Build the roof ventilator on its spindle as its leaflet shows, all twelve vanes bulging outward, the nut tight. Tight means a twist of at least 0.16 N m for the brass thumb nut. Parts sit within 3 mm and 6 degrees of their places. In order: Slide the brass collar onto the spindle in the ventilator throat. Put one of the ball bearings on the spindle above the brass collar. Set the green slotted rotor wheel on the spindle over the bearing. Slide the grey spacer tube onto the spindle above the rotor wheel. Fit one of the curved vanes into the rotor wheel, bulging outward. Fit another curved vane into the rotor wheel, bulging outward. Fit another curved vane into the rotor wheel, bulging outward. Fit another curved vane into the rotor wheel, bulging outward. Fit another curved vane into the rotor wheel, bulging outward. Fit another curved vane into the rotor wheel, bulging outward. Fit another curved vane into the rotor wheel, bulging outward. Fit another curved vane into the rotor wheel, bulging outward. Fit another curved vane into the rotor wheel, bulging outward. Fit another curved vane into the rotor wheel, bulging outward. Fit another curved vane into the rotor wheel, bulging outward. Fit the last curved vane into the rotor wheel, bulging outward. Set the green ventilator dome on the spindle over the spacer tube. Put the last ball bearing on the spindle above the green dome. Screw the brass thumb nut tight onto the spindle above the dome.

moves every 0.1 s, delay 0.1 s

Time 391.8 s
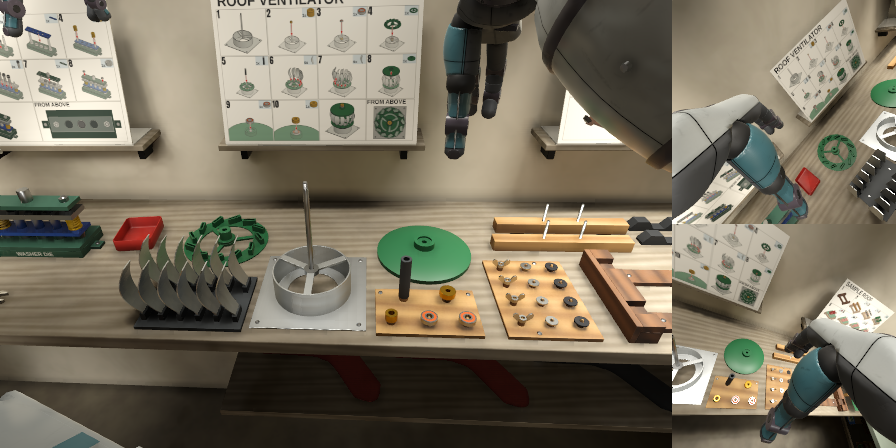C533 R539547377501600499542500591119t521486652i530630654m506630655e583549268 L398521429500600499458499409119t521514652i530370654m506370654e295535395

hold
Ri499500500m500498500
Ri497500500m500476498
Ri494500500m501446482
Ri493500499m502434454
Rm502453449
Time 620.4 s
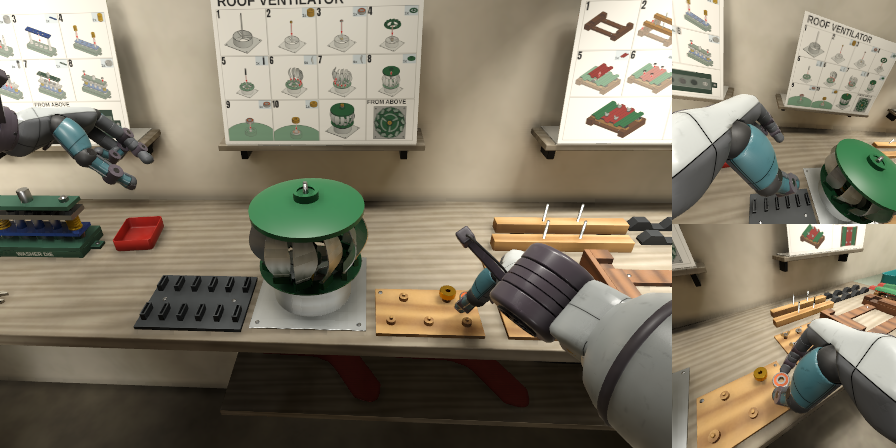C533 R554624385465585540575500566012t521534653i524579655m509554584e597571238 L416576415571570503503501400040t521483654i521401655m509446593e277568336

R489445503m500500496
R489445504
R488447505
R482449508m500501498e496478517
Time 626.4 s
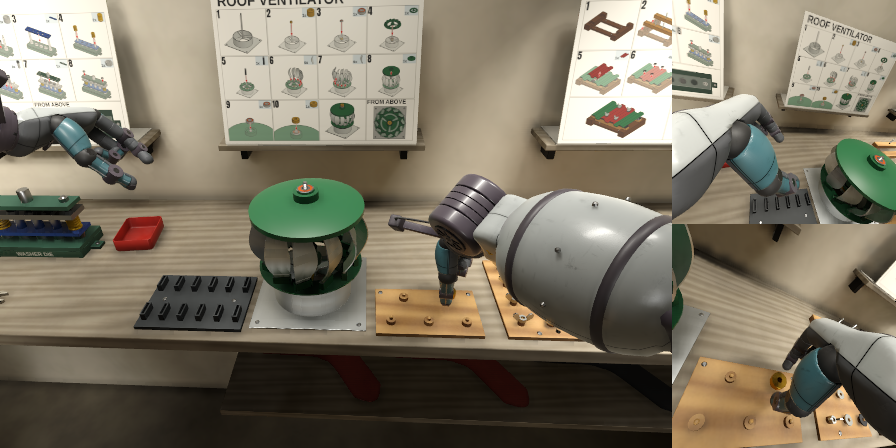C533 R549634400500600500540500592026t521526653i522590655m508554593e590561273 L416576415571570503503501400040t521483654i521401655m509446593e277568336

Re500504501
hold
R500501499
hold
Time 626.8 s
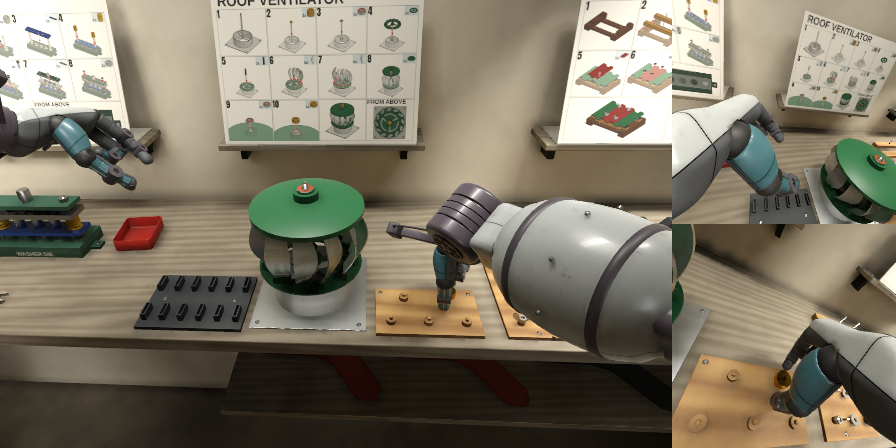C533 R548637401500600500540500592026t521526653i522590655m508554593e590562273 L416576415571570503503501400040t521483654i521401655m509446593e277568336

hold
R499501499
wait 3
Rt500504500i500496500
Rt500505500i501494500
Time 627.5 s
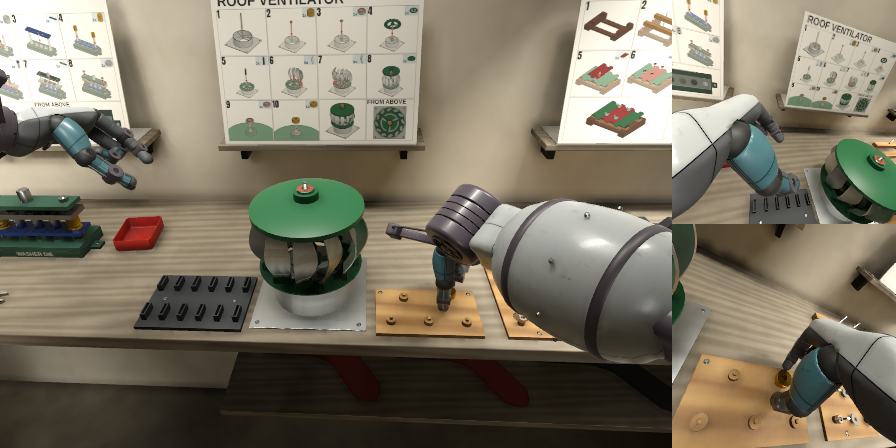C533 R548637400500600500540500591026t521526653i522590655m508554593e590562273 L416576415571570503503501400040t521483654i521401655m509446593e277568336

Rt500505500i501494500
Rt500504500i501494500
Rt500504500i500494500
Rt500504500i500494500
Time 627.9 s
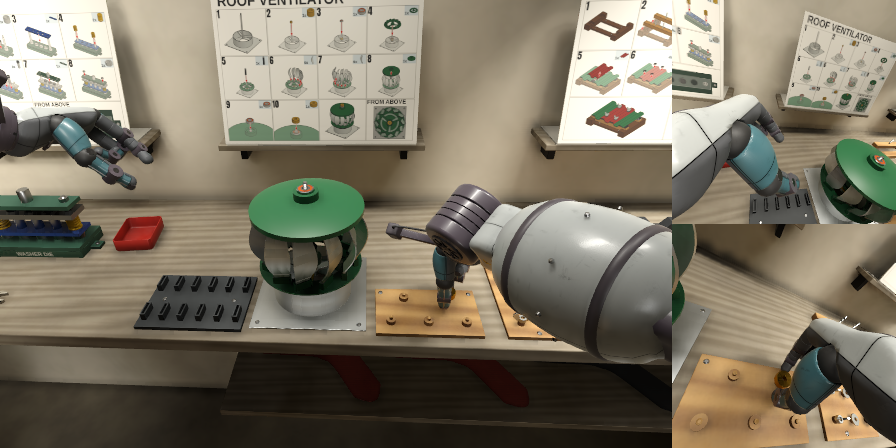C533 R548637400500600500540500591017t522532653i523584655m508554593e590562273 L416576415571570503503501400040t521483654i521401655m509446593e277568336

Rt500504500i500499500
Rt500504500i500500499
Rt500505500
Rt500502499i501493499
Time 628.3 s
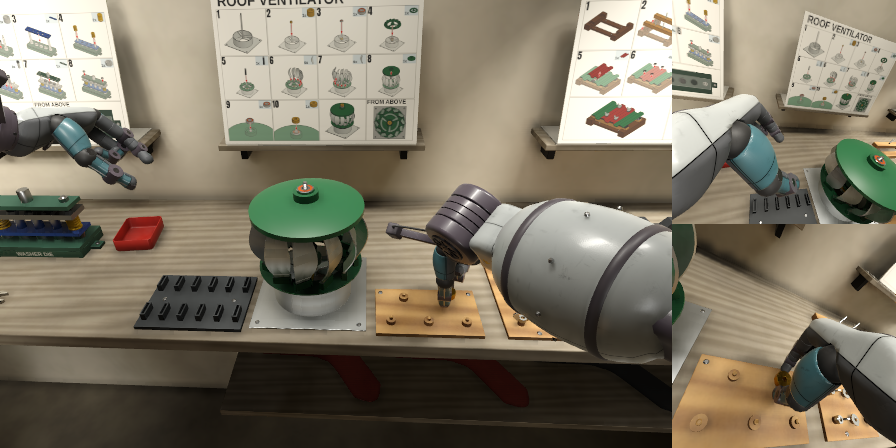C533 R548637400500600500540500591013t522536654i523583655m508554593e590562273 L416576415571570503503501400040t521483654i521401655m509446593e277568336

Rt500505498i501489498m500500497
Rt500508497i502485497m500499496
R499493500t501509498i502487497m500500496
R499480499m500500496
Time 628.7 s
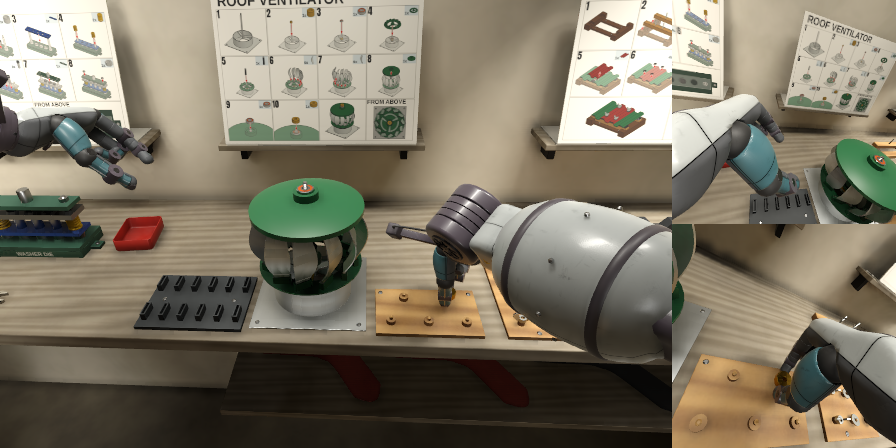C533 R548637401500600500540500591011t521536653i523581655m508554590e590562273 L416576415571570503503501400040t521483654i521401655m509446593e277568336

R497464499m500500496
R494451500m500500496e498477500
R491445501i501490498m500500496e496473501
R490442502
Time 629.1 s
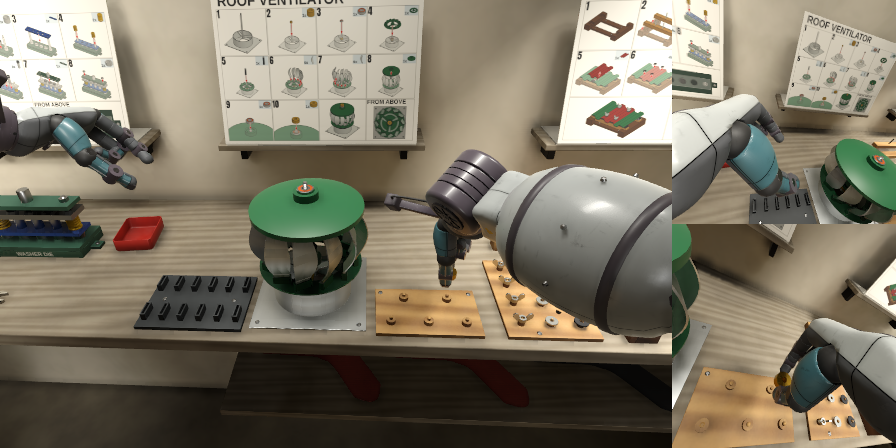C533 R547621401500600501540500591011t521535653i524580655m509554585e590557272 L416576414571570503503501400040t521483654i521401655m509446593e277568336

R490443501m500500496
R489442501
R485444501e491474508
R478447502m500501498e489473511
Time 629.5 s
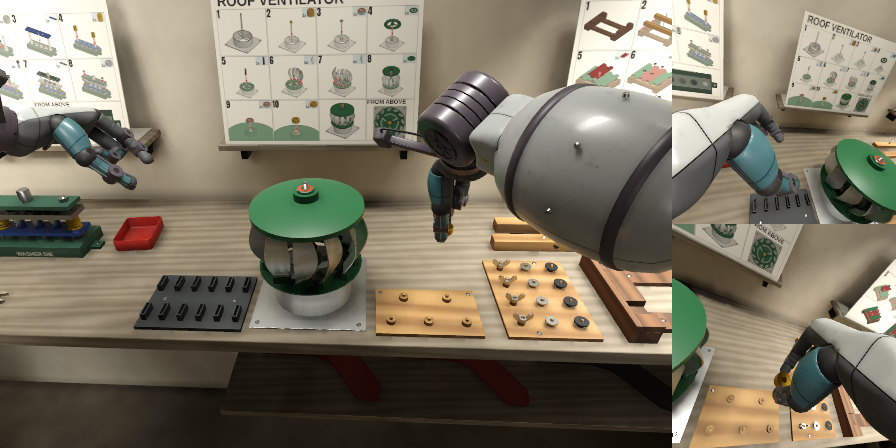C533 R542598401500600500541500591011t521535653i523580655m509554581e588547273 L416576415571570503503501400040t521483654i521401655m509446593e277568336

R469453503e486472515
R459462504
R452473505
R446484505
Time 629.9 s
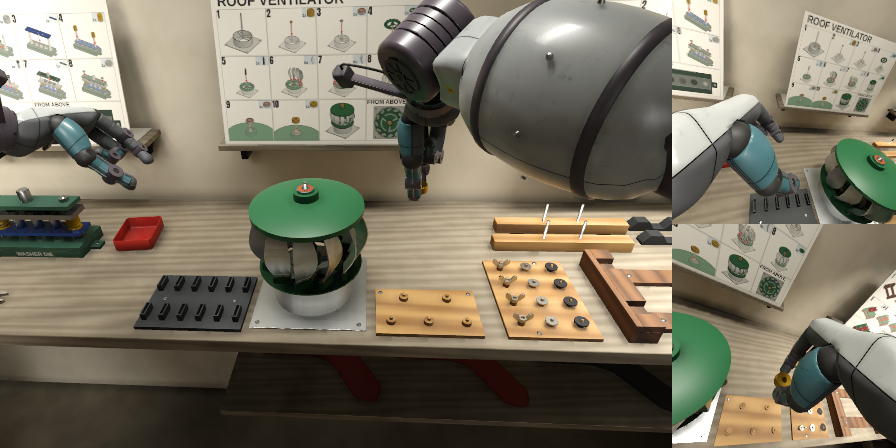C533 R528579402500600500541500591012t521535653i523580655m509555579e582536279 L416576414571570503503501400040t521483654i521401655m509446593e277568336

R444494505e477484531
R443500505e476486531
R443502505e474487532
R443504506500499500500
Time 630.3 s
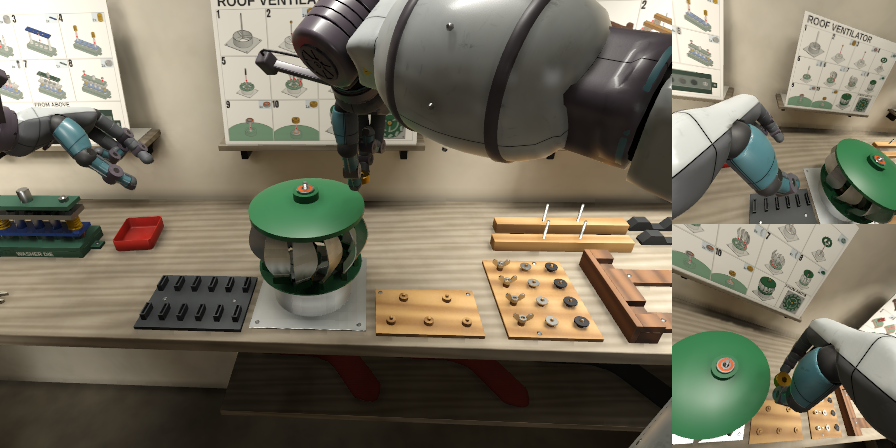C533 R505577405500600500541500591012t521535653i523580655m509555579e574530291 L416576415571570503503501400040t521483654i521401655m509446593e277568336

R450503505
R461504504t502510497m500501500
R476501502
R489501500
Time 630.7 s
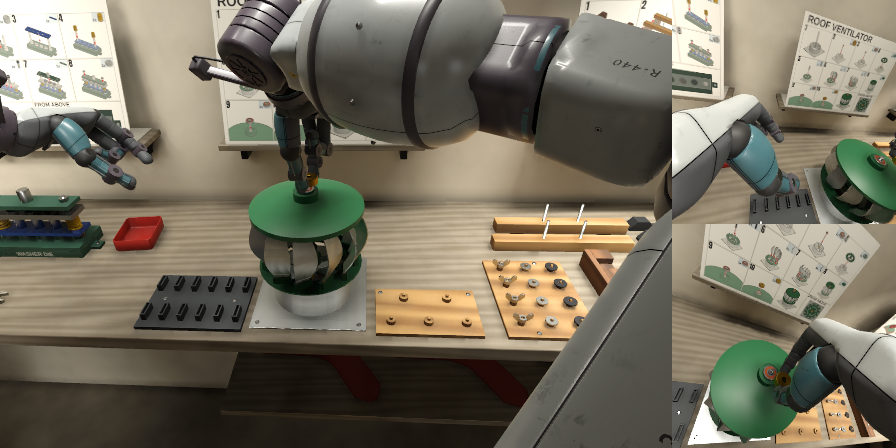C533 R486579407500600500540500592012t521536653i523580655m509556579e564527303 L416576415571570503503501400040t521483654i521401655m509446593e277568336

hold
R501500500
hold
R500500504
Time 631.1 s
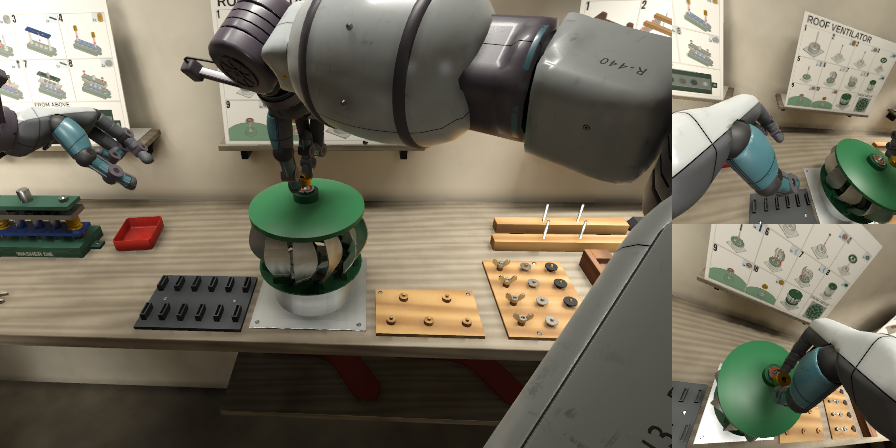C533 R485579407500600500540500592012t522536653i523580655m509556579e562527305 L416576414571570503503501400040t521483654i521401655m509446593e277568336

R501500511
R502501515
R502503515
R502503510
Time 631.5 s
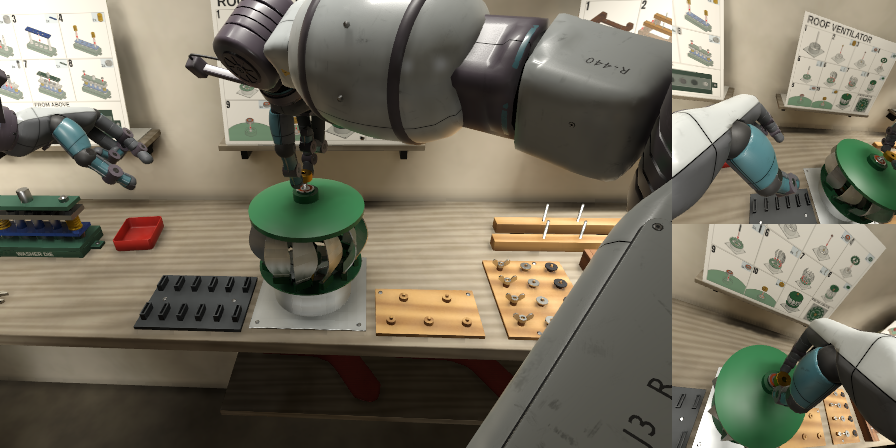C533 R485579411500600500540500592012t522536653i523580655m509556579e561527307 L416576415571570503503501400040t521483654i521401655m509446593e277568336

R501501504500500500500
hold
hold
hold
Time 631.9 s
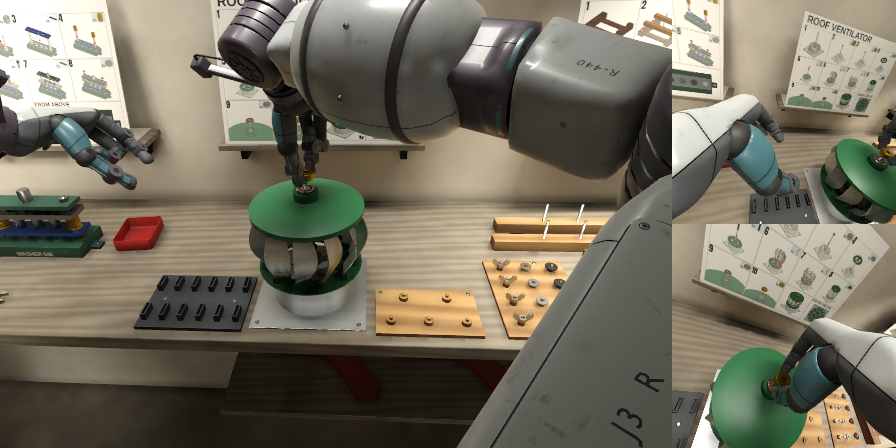C533 R486580413500600500540500592012t522536653i523580655m509556579e560528308 L416576415571570503503501400040t521483654i521401655m509446593e277568336

R500501501
R500502500
R500503500
R500503500
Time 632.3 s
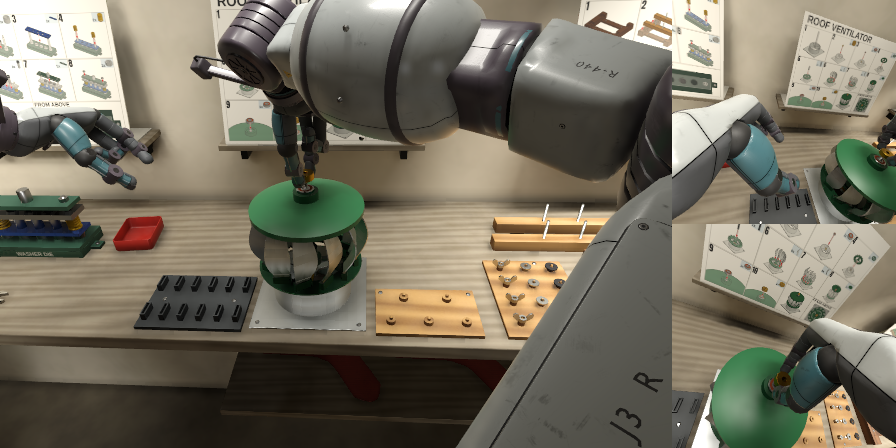C533 R486580413500600500540500592012t522536653i523580655m509556579e560528308 L416576415571570503503501400040t521483654i521401655m509446593e277568336

R500504500
R500503500
R500503500
R500502500
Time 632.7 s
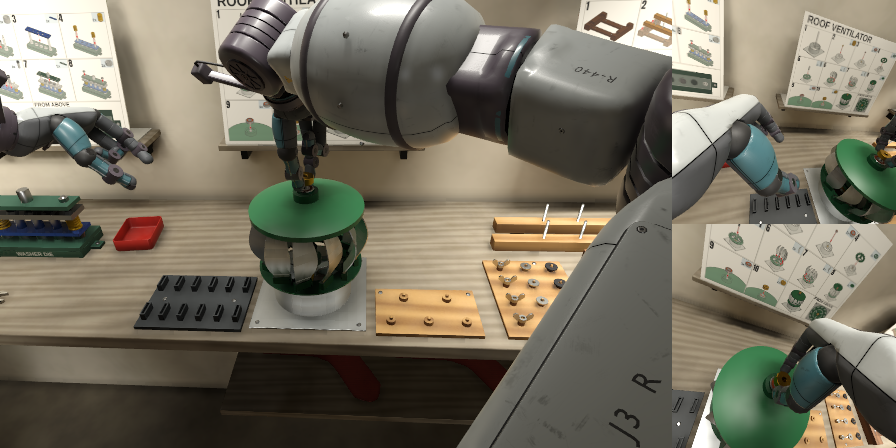C533 R486582413500600500540500592012t522535653i523580655m509556579e560529308 L416576415571570503503501400040t521483654i521401655m509446593e277568336

R500502500
R500502500
R500503500
R500500500
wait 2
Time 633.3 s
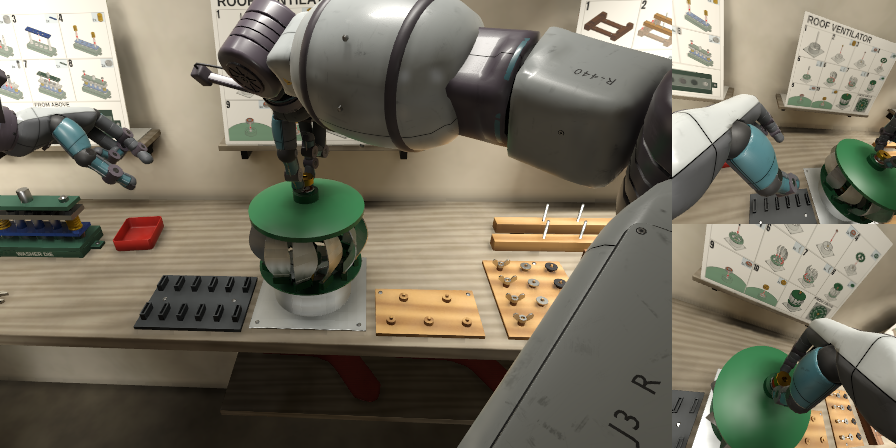C533 R486582413500600500540500592012t522535653i523580655m509556579e560529308 L416576414571570503503501400040t521483654i521401655m509446593e277568336

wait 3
Rt500503499i500497499m500500501
R501500500t500496500i500504500m500500503
Rt498496500i502504500m500500504
Rt491498500i508502500
R500500500t485503500i515497500m500500503
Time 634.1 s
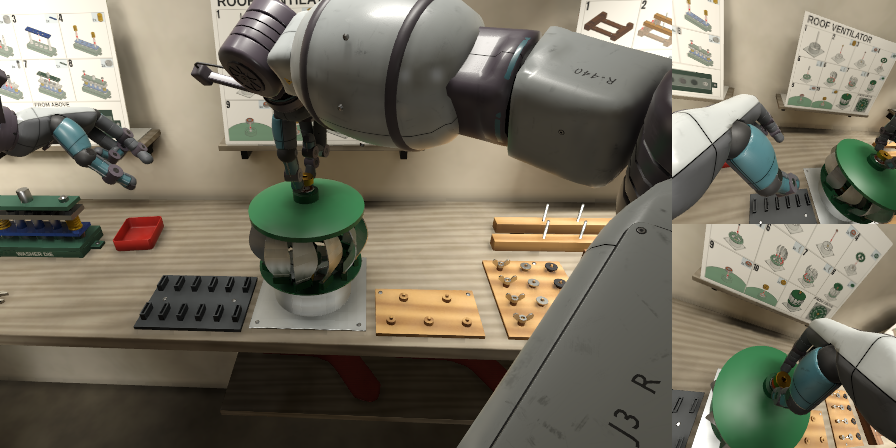C533 R486582413500600500540500592017t522532653i524583655m509556582e560529308 L416576415571570503503501400040t521483654i521401655m509446593e277568336

Rt483508500i516492500
Rt489510500i511491500m500500502
Rt497509500i503492500
Rt504509500i496491499m500500501
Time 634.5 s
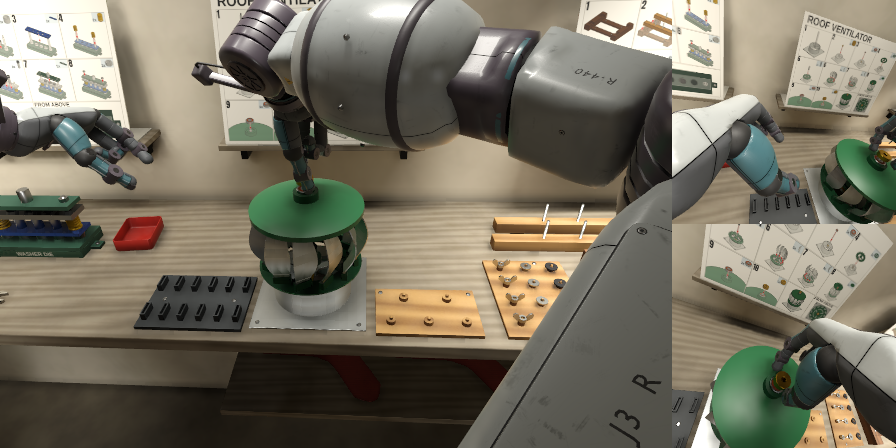C533 R486582413500600500540500592008t503538653i542576656m509556584e560529308 L416576415571570503503501400040t521483654i521401655m509446593e277568336

Rt507509499i494491498m500500501
Rt508506500i496494498
Rt508504500i496495498m500500501
Rt509503499i495496498
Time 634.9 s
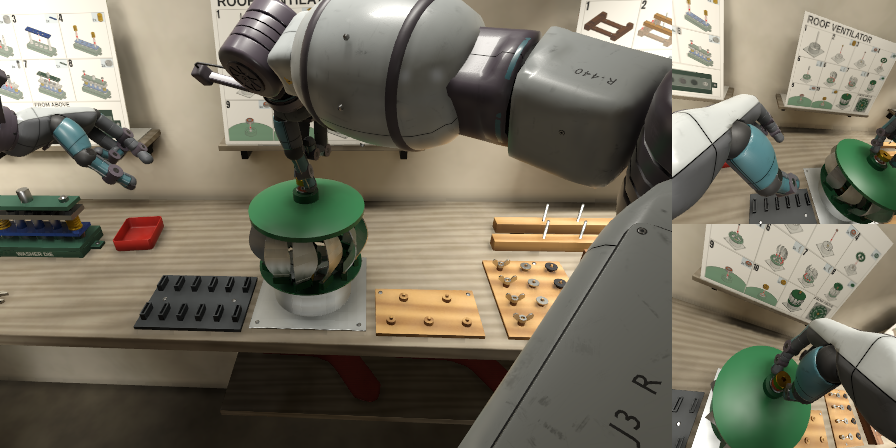C533 R486582413500600500540500592000t505543653i539572656m509556586e560529308 L416576415571570503503501400040t521483654i521401655m509446593e277568336

Rt510503499i493497498m500500501
Rt511504499i492497498
Rt512504499i492496498
Rt512506498i493495498
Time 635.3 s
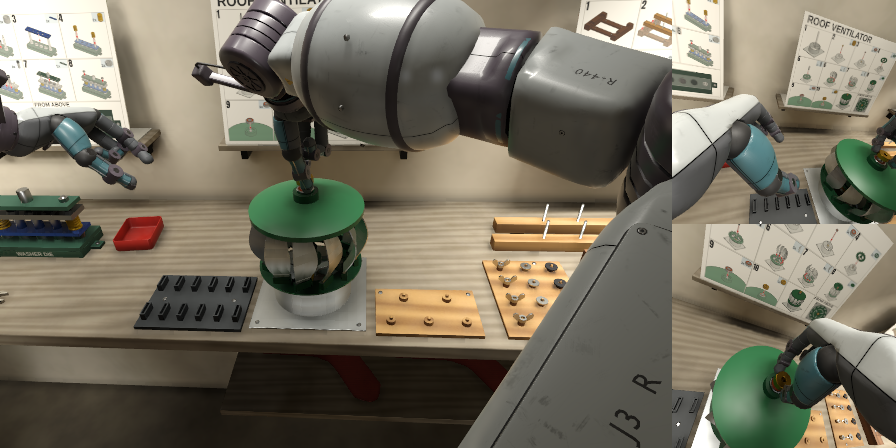C533 R486582413500600500540500592007t510538653i533576656m509556587e561529308 L416576415571570503503501400040t521483654i521401655m509446593e277568336

Rt511507498i494494498
Rt510508498i496493498
Rt505499500i497502500
Rt503497499i499504500
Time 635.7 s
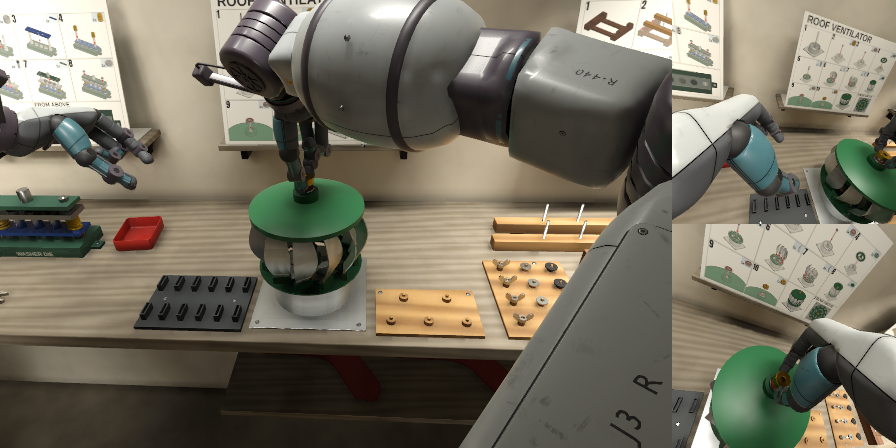C533 R486582413500600500540500592013t519535653i524579656m509556587e561529308 L416576415571570503503501400040t521483654i521401655m509446593e277568336

Rt500496499i500505500
Rt494498499i505503499
Rt487502500i512498500
Rt483507500i516493500
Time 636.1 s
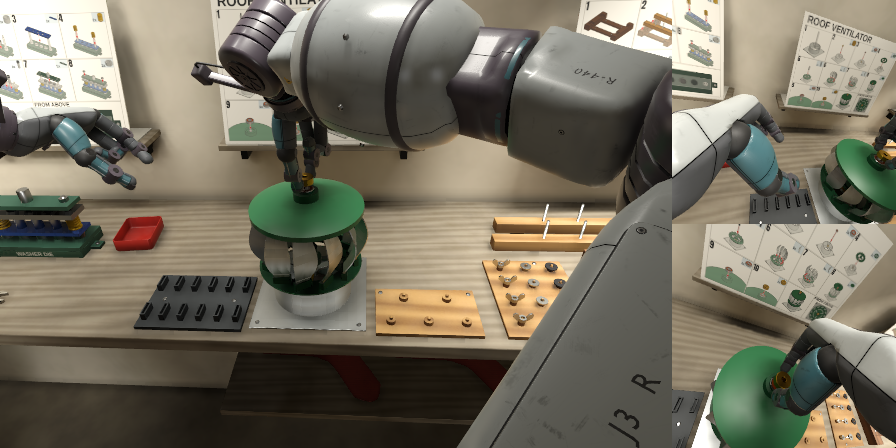C533 R486582413500600500540500592018t520531653i525584655m509556587e560529308 L416576415571570503503501400040t521483654i521401655m509446593e277568335

Rt485509500i514491500
Rt493509500i506492499
Rt502509500i499491499
Rt508510499i495491498
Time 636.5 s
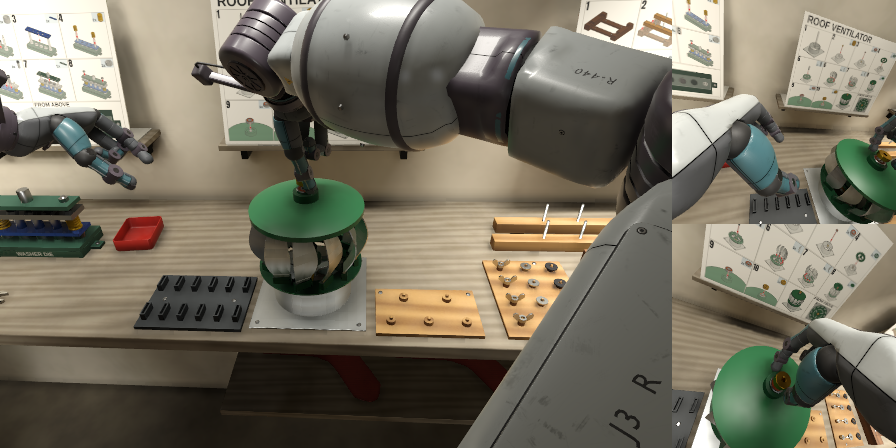C533 R486582413500600500540500592006t502539653i542575655m509556587e560529308 L416576415571570503503501400040t521483654i521401655m509446593e277568336

Rt509506500i495493499
Ri496495499
Rt508504500i495496499
Rt509503499i494496498
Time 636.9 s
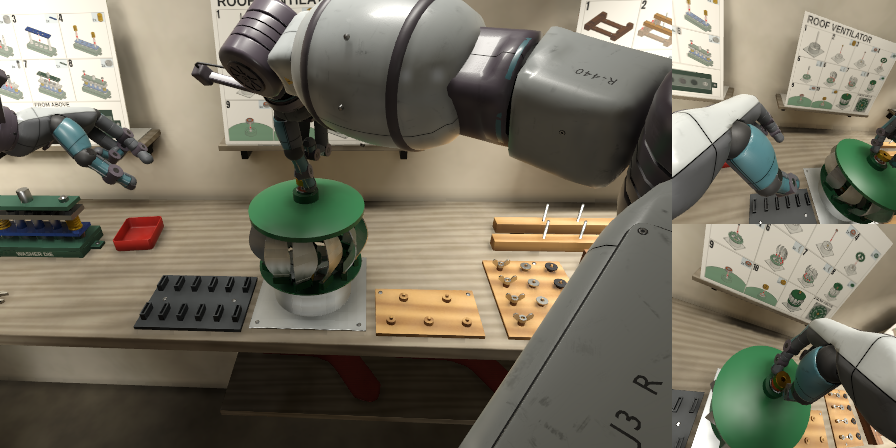C533 R486582413500600500540500592001t506542653i539572656m509556587e561529308 L416576414571570503503501400040t521483654i521401655m509446593e277568336

Rt511503499i493497498
Rt512504498i492496497
Rt512505498i492496498
Rt512507498i493494498
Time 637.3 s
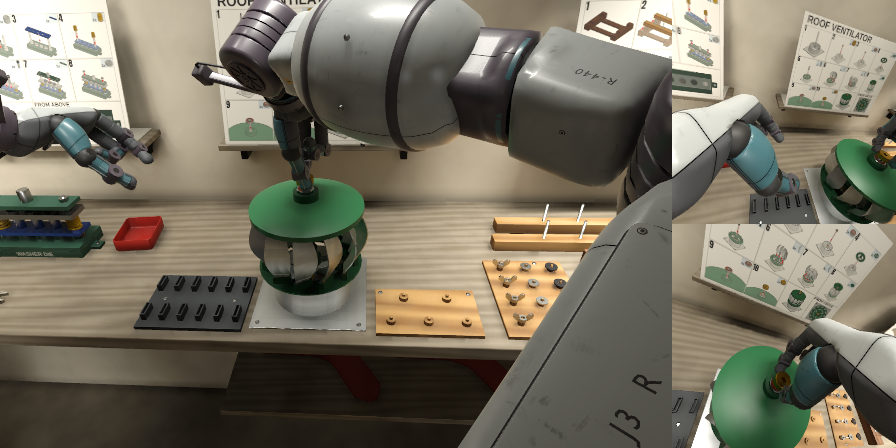C533 R486582413500600500540500592008t511538653i532577656m509556587e561529308 L416576415571570503503501400040t521483654i521401655m509446593e277568336

Rt511508498i495493498
Rt505500500i496501500
Rt503498500i498503500
Rt502496500i500505500
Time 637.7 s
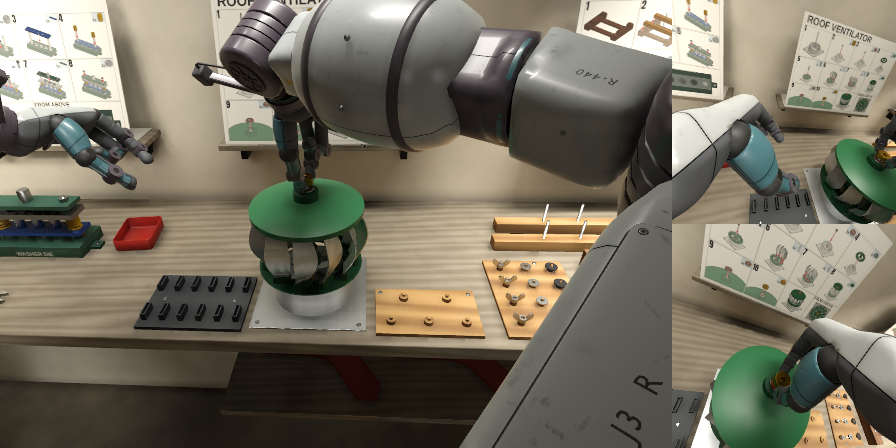C533 R486582413500600500540500592013t521534653i524580656m509556587e561529308 L416576415571570503503501400040t521483654i521401655m509446593e277568336

Rt498497499i503503499
Rt490500500i509500500
Rt484505500i515495500
Rt484509500i516492500
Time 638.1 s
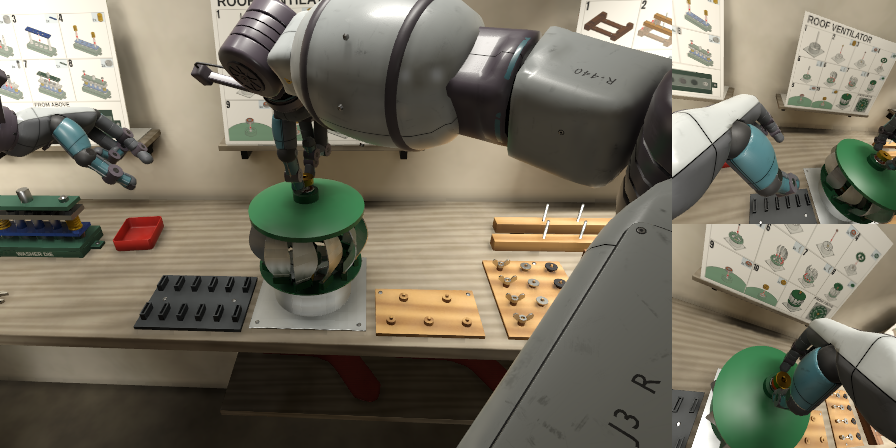C533 R486582413500600500540500592018t518531653i527583655m509556587e560529308 L416576415571570503503501400040t521483654i521401655m509446593e277568336

Rt490510500i510491500
Rt498509499i501492499
Rt505510499i495491498
Rt507509499i494491498
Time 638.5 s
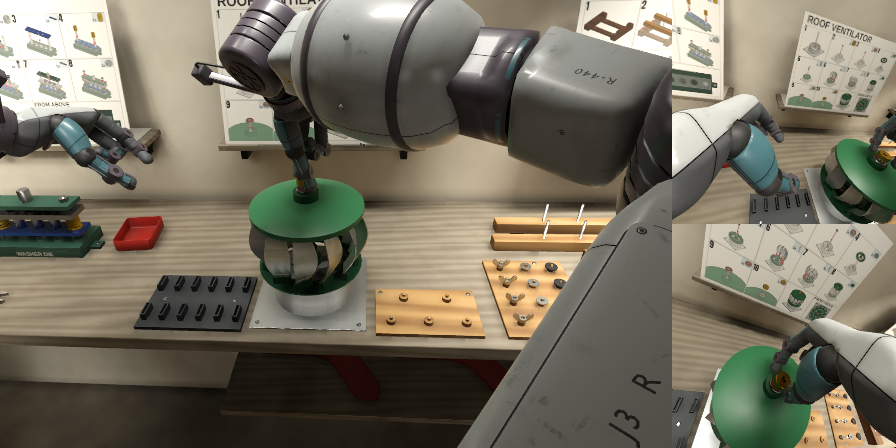C533 R486582413500600500540500592003t503541653i542574655m509556587e560529308 L416576415571570503503501400040t521483654i521401655m509446593e277568336

Rt508505500i496495499
Rt509504500i496495499
Rt510503499i495496498
Rt511503499i494497498
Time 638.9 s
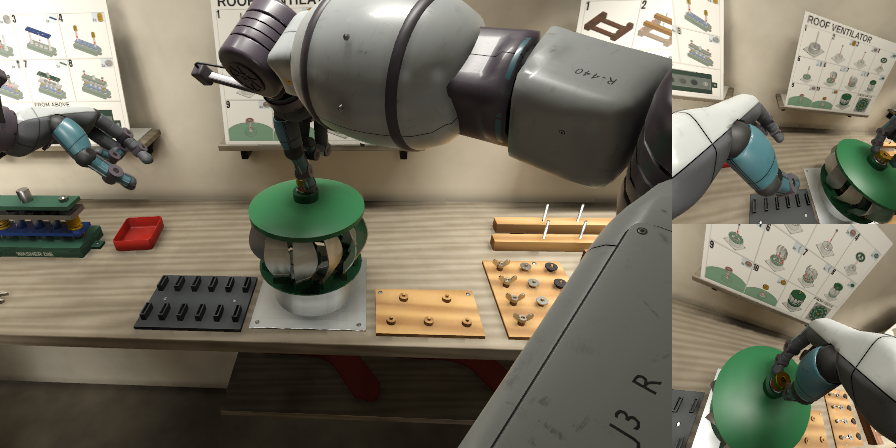C533 R486582413500600500540500592002t506542653i539573656m509556587e560529308 L416576415571570503503501400040t521483654i521401655m509446593e277568336

Rt511504499i492497498
Rt512505499i492496498
Rt512506498i493495498
Rt511507498i494493498
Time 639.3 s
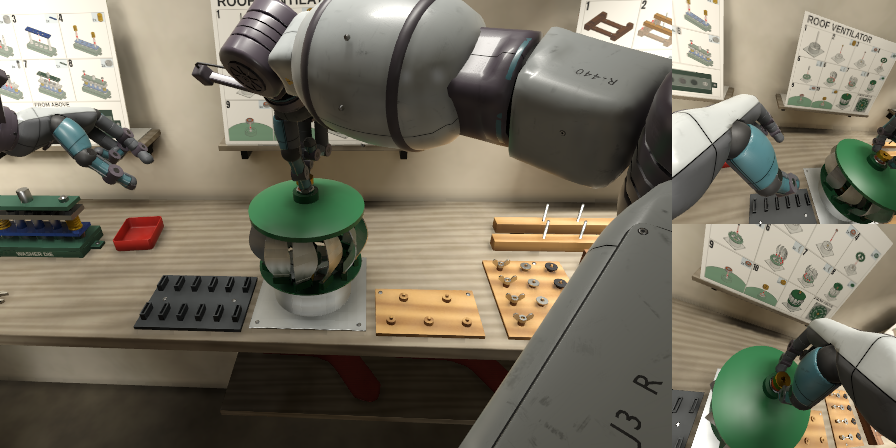C533 R486582413500600500540500592009t513537653i531578656m509556587e561529308 L416576415571570503503501400040t521483654i521401655m509446593e277568336

Rt509508498i496493498
R499500500t504499500i497502500
Rt502496499i499505499
Rt500496499i501505499
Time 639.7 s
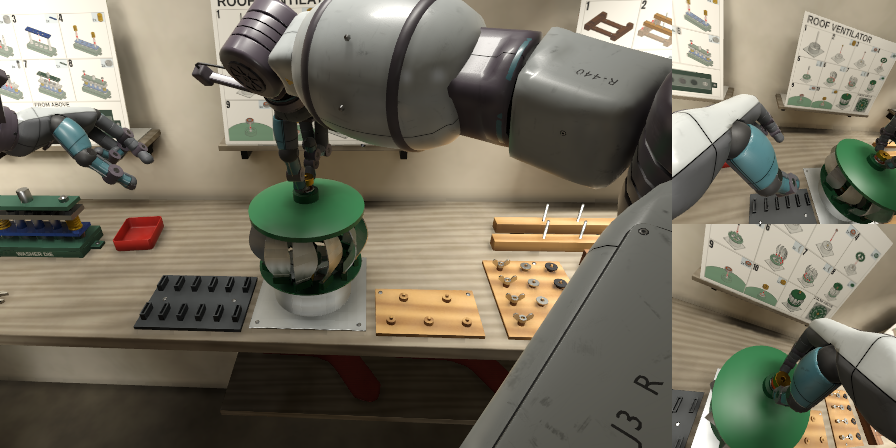C533 R486582413500600500540500592013t521534653i523580656m509556587e561529308 L416576415571570503503501400040t521483654i521401655m509446593e277568336

Rt494498500i507502500
Rt486503500i513497501
Rt483508500i516492500
Rt487510500i512491500
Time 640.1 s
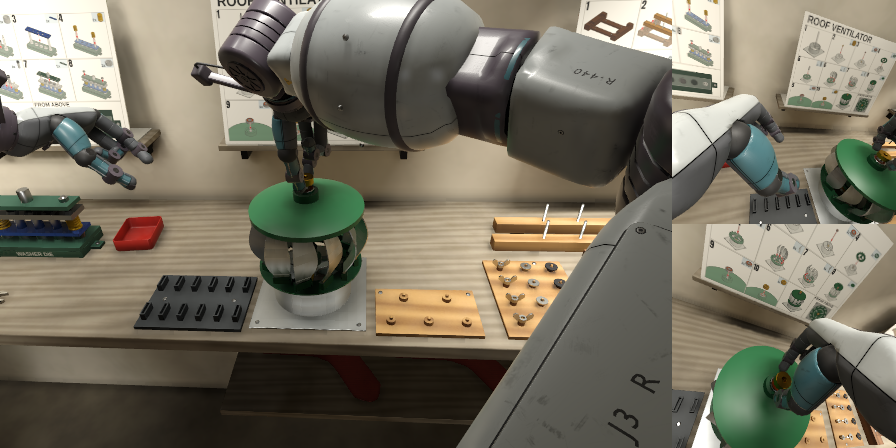C533 R486582413500600500540500592018t515532653i531583656m509556587e560529308 L416576415571570503503501400040t521483654i521401655m509446593e277568336

Rt496509500i505492499
Rt503509500i498491499
Rt507509499i494491498
Rt508506500
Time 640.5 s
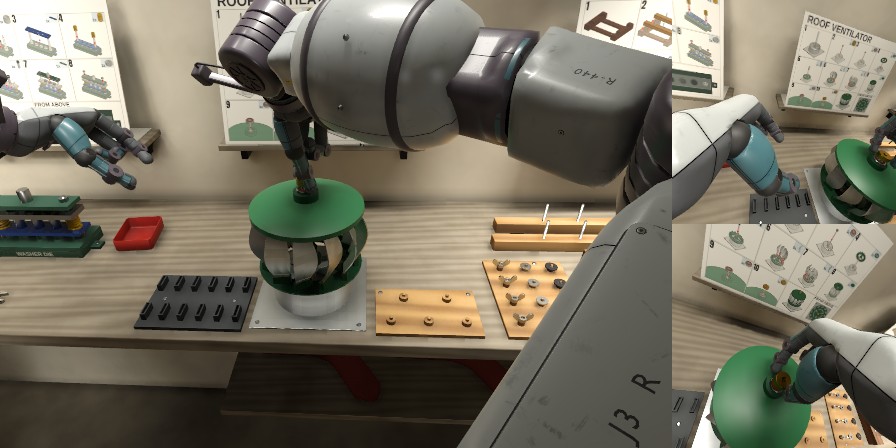C533 R486582413500600500540500592002t504542653i541572655m509556587e560529308 L416576415571570503503501400040t521483654i521401655m509446593e277568336

Ri496495499
Rt509504499i496496498
Rt510504499i494497498
Rt511504499i492497498
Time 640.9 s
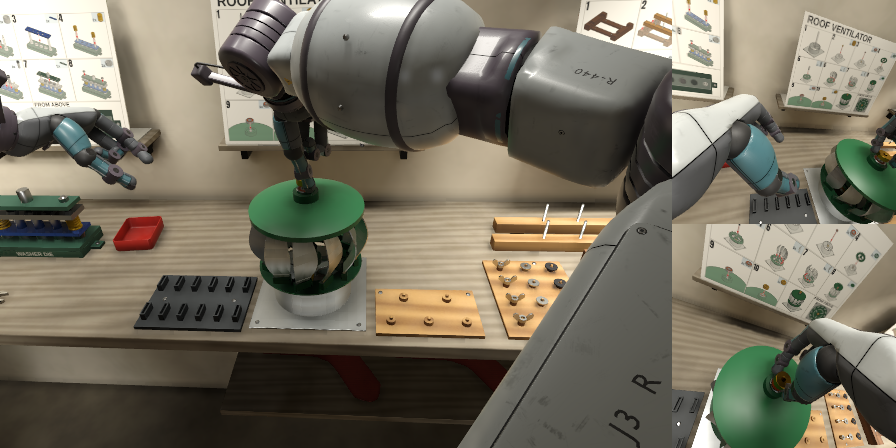C533 R486582413500600500540500592003t506541653i538573656m509556587e560529308 L416576415571570503503501400040t521483654i521401655m509446593e277568336

Rt512504498i492496498
R500500500t512505498i492495498
Rt512507498i494494498
Rt510508498i496493498
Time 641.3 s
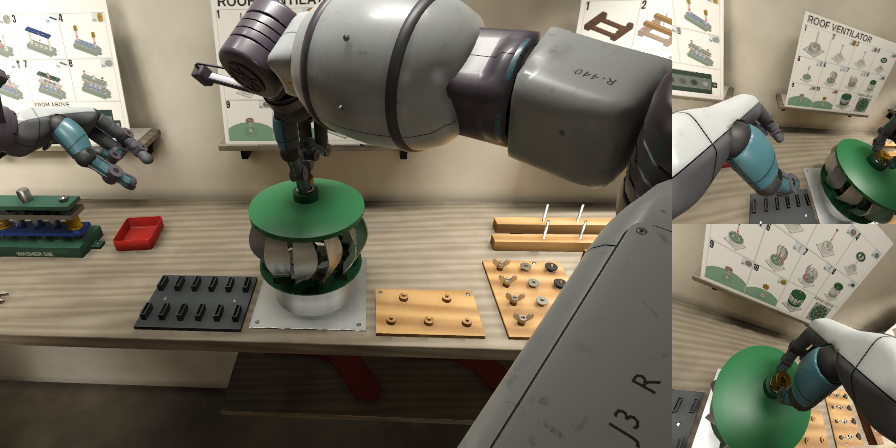C533 R486582413500600500540500592011t515536653i529578656m509556587e561529308 L416576415571570503503501400040t521483654i521401655m509446593e277568336

Rt505500500i497501500
Rt502497499i498504500
Rt501496499i499505499
Rt496498499i504503499
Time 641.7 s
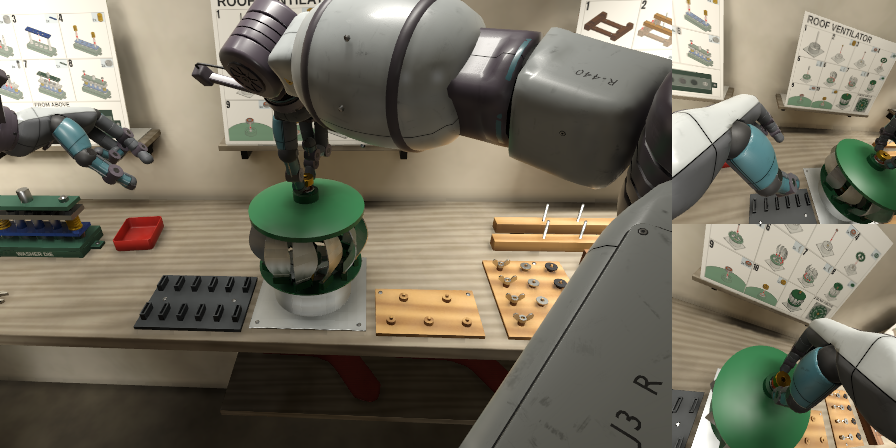C533 R486582413500600500540500592015t522533653i523581656m509556587e561529308 L416576415571570503503501400040t521483654i521401655m509446593e277568336

Rt489501500i511500500
Rt483506500i516494500
Rt484509500i515491500
Rt492509500i508491500
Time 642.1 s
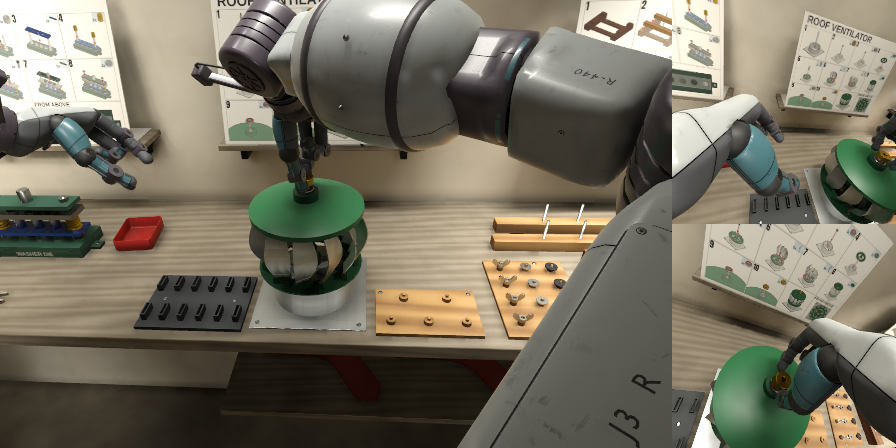C533 R486582413500600500540500592016t511533653i534582655m509556587e560529308 L416576415571570503503501400040t521483654i521401655m509446593e277568336

Rt501509500i500492500
Rt506510500i494491499
Rt507509499i494491498
Rt508505500i496495498
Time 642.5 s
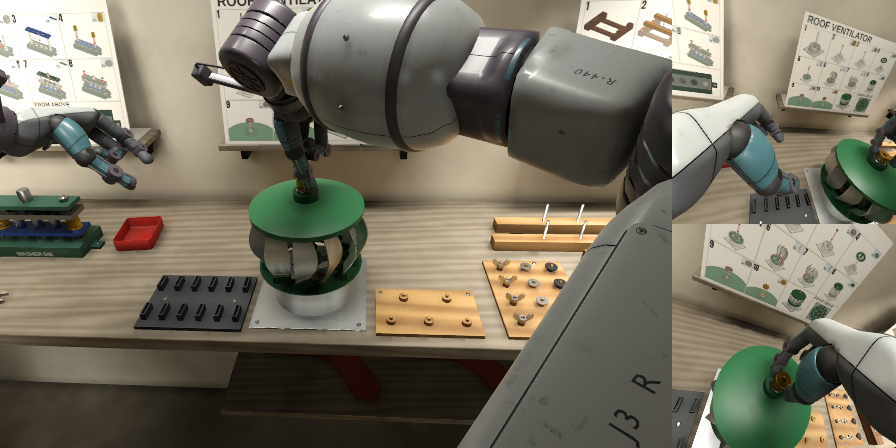C533 R486582413500600500540500592001t504543653i540572655m509556587e560529308 L416576415571570503503501400040t521483654i521401655m509446593e277568336

Ri496496498
Rt510503499i495496498
Rt511503499i493497498
Rt512503499i492496498
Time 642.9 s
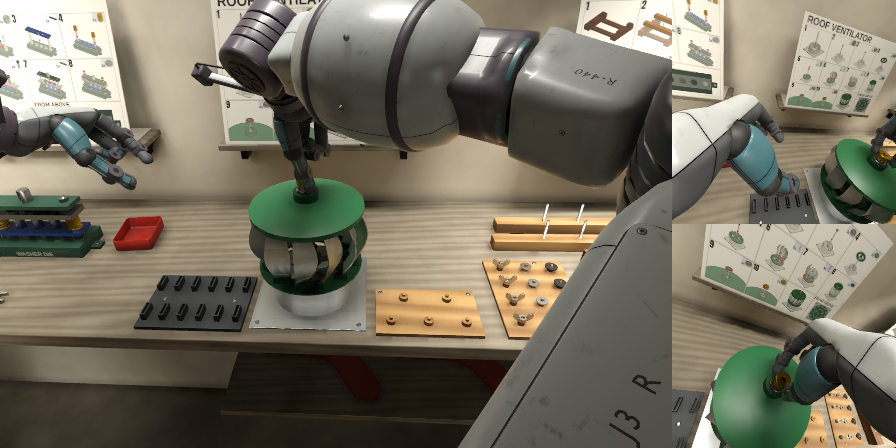C533 R486582413500600500540500592003t507541653i537574656m509556587e560529308 L416576415571570503503501400040t521483654i521401655m509446593e277568336

Rt512505498i492496497
Rt512506498i493494498
Rt510508498i494493498
Rt509508498
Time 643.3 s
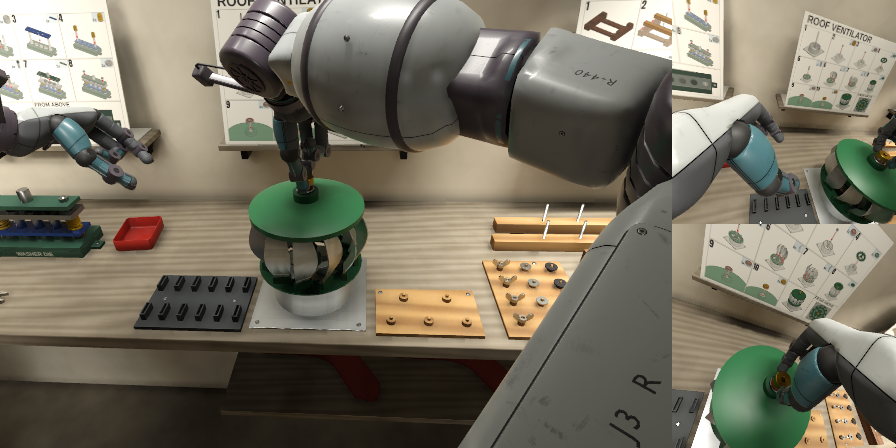C533 R486582413500600500540500592011t516536653i528579655m509556587e561530308 L416576415571570503503501400040t521483654i521401655m509446593e277568336

Rt504498500i498502500
Rt502496500i500505500
Rt498496500i502504500
Rt492499500i508502500
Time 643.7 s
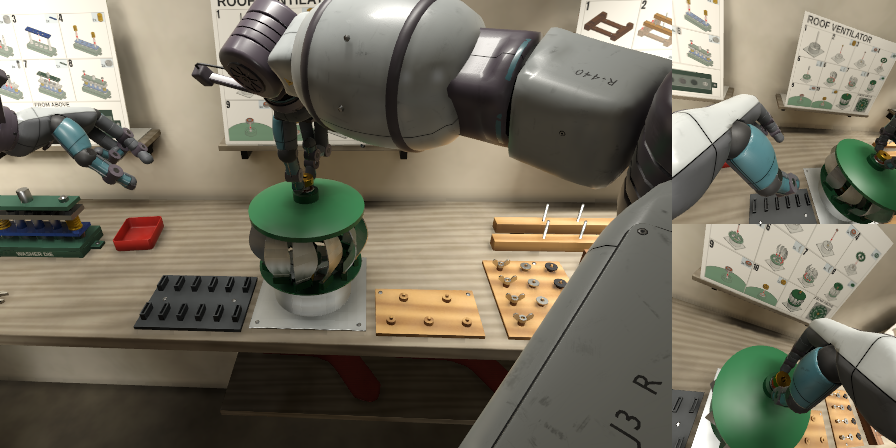C533 R486582413500600500540500592016t522533653i523582656m509556587e561529308 L416576415571570503503501400040t521483654i521401655m509446593e277568336

Rt485504500i514496500
Rt483509500i516492500
Rt488510499i511491499
Rt497509499i503492499
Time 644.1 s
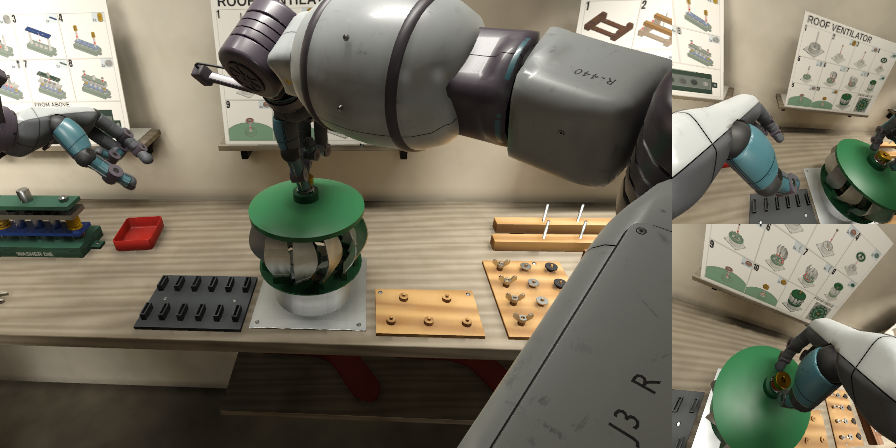C533 R486582413500600500540500592013t507535654i538580656m509556587e560529308 L416576415571570503503501400040t521483654i521401655m509446593e277568336

Rt504509499i496491498
Rt507509499i494491498
Rt508506500i496494499
Rt508504500i496495499
